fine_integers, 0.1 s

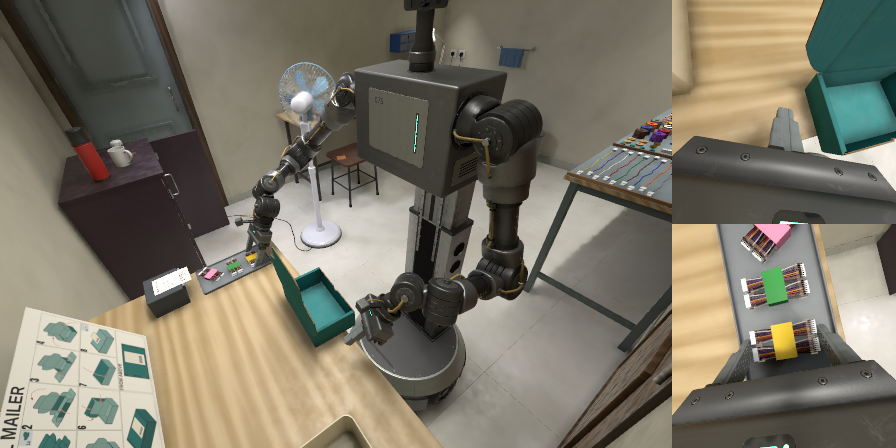R 529 -339 821, 50 0 -87, -1 -100 0, 87. L 460 206 884, 63 -30 -72, -43 -90 0, 0. Base. Camera 690 583 1584, -41 -69 -60, -83 56 -8
52896,-33870,82097,-30353,91,-8068,8742,46016,20638,88394,27035,-6052,10932,0,0,0,0

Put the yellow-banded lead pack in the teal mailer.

52904,-33876,84380,-30353,92,-8084,8415,46015,20642,88393,27032,-6050,10934,6,0,0,2
